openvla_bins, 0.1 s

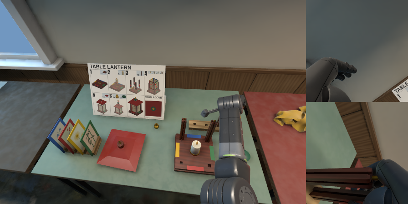R 386 52 742, 60 58 55, 13 -75 65, 15, tips 15 35 124, 23 65 124, 3 65 123, -12 74 122, -28 76 109. L -436 -167 405, 16 20 97, -16 97 -18, 96, tips 15 12 123, 21 -106 124, 4 -106 125, -13 -107 122, -28 -104 102. Base. Camera 750, -6 -66 -75

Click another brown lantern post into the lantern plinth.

127 122 122 128 128 128 0 128 128 128 128 128 128 128 128 128 128 128 128 128 128 128 128 128 128 128 128 128 255 128 128 128 128 128 128 128 128 128 128 128 128 128 128 128 128 128 128
